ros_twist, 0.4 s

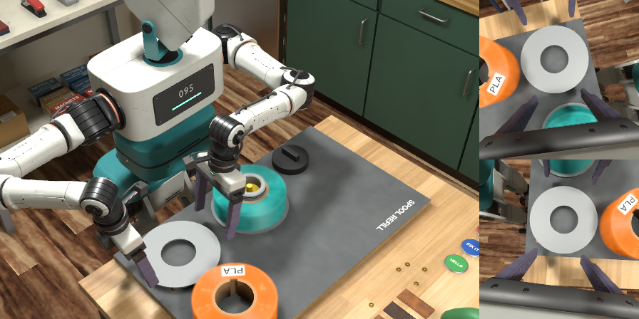R 368 -358 73, 2 19 -98, 99 -13 -1, 110. L 396 -149 74, -2 -19 -98, -99 13 0, 110. Base. Camera 1166 -808 1203, -53 51 -68, 71 70 -2

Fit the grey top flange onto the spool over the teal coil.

right_twist: {linear: {x: -0.002, y: -0.003, z: -0.019}, angular: {x: 0.00, y: 0.00, z: 0.00}}
right_gripper: {position: 0.110}
left_twist: {linear: {x: 0.001, y: 0.000, z: -0.020}, angular: {x: 0.02, y: 0.01, z: 0.00}}
left_gripper: {position: 0.110}
cmd_vel: {linear: {x: 0.000, y: 0.000}, angular: {z: 0.000}}
